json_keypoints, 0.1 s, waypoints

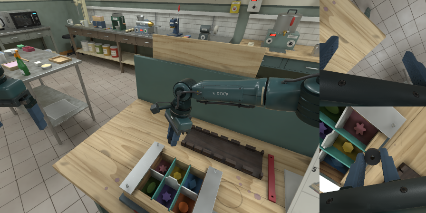R 514 -46 153, -7 16 -98, 94 34 -1, 26. L 422 371 316, 1 0 -100, 0 100 0, 110. Base. Head 0 36. Camera 117 0 594, 81 0 -59, 0 -100 0
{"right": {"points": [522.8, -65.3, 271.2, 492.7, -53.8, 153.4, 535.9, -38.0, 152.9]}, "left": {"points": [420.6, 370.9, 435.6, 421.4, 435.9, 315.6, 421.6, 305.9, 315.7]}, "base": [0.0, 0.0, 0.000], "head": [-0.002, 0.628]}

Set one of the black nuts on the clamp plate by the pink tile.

{"right": {"points": [553.1, -21.1, 248.3, 535.8, -4.2, 130.2, 555.7, 2.9, 130.2]}, "left": {"points": [421.4, 371.4, 434.8, 421.2, 436.2, 314.7, 421.5, 306.2, 314.9]}, "base": [0.5, 0.4, -0.001], "head": [0.002, 0.621]}
